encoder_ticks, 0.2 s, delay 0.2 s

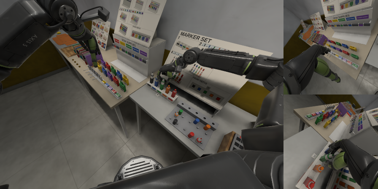R joints 105 60 -111 96 102 -45 -10, 531 -260 113, 0 -1 -100, 75 66 -1, 28, tips 15 25 124, 24 68 125, 6 68 125, -10 40 66, -21 40 59. L joints 99 27 -69 90 -115 97 -123, 555 98 301, 0 0 -100, -100 0 0, 96, tips 15 12 123, 21 -106 124, 4 -106 125, -13 -107 122, -28 -104 102. Torso joints 377. Base. Camera 99 -18 523, 64 -14 -75, -21 -98 0
3242,2730,783,3142,3211,1538,1936,28,15,25,124,24,68,125,6,68,125,-10,40,66,-21,40,59,3178,2359,1265,3076,745,3153,646,96,15,12,123,21,-106,124,4,-106,125,-13,-107,122,-28,-104,102,377,0,0,2048

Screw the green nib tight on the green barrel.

3048,2637,1050,2890,3429,1222,1306,28,14,25,124,24,68,125,6,69,125,-10,40,66,-21,40,59,3177,2360,1265,3077,744,3153,647,96,15,12,123,21,-106,124,4,-106,125,-13,-107,122,-28,-104,102,378,0,0,2048
